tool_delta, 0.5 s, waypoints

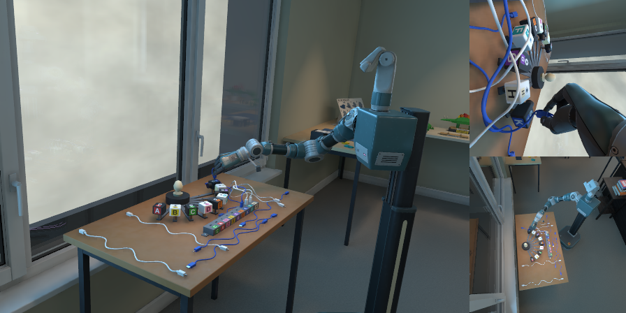R -48 605 1888, -61 70 36, -61 -12 -79, 1, tips 14 36 125, 16 58 126, 7 45 63, -10 43 56, -22 42 51. Base. Camera 714, 2 26 96, 100 -7 0

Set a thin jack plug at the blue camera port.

R498501508498500498499t502512496i502487496m500500500r500500500l500500500 B500500500
